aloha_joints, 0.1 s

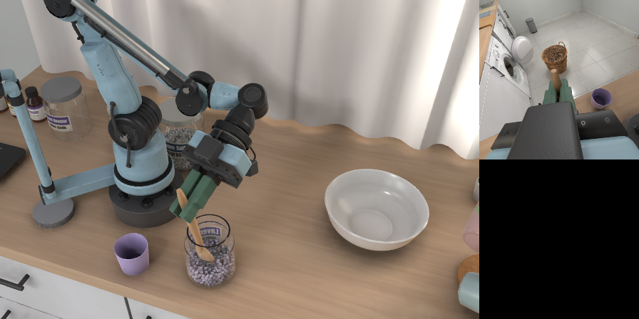R joints -49 -17 127 -62 107 100, 242 5 203, 44 -78 -45, -88 -48 -1, 10. Camera 752 -139 769, -68 32 -66, 43 90 0
[-0.855, -0.300, 2.209, -1.079, 1.876, 1.747, 0.10]

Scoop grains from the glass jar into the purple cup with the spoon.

[-0.840, -0.266, 2.274, -1.036, 1.855, 1.753, 0.00]
